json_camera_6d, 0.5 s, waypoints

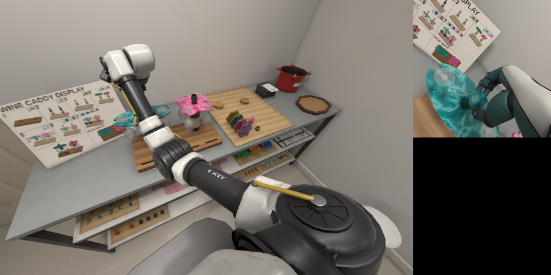R -287 -148 606, -3 67 74, -71 -53 46, 28, tips 15 25 124, 24 68 125, 6 68 126, -10 43 56, -22 42 51. Base. Head -35 45. Camera 622, 3 -67 -74
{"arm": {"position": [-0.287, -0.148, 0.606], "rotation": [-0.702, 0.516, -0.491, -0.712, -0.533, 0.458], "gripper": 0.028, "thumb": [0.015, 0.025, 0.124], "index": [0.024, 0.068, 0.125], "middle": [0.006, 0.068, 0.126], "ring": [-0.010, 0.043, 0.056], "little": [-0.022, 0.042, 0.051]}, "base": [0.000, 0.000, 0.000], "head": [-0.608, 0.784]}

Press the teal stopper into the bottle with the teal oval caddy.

{"arm": {"position": [-0.287, -0.144, 0.610], "rotation": [-0.702, 0.516, -0.492, -0.712, -0.532, 0.458], "gripper": 0.012, "thumb": [0.018, 0.062, 0.109], "index": [0.021, 0.049, 0.119], "middle": [0.006, 0.050, 0.118], "ring": [-0.010, 0.043, 0.056], "little": [-0.021, 0.042, 0.051]}, "base": [0.000, 0.000, 0.000], "head": [-0.607, 0.784]}
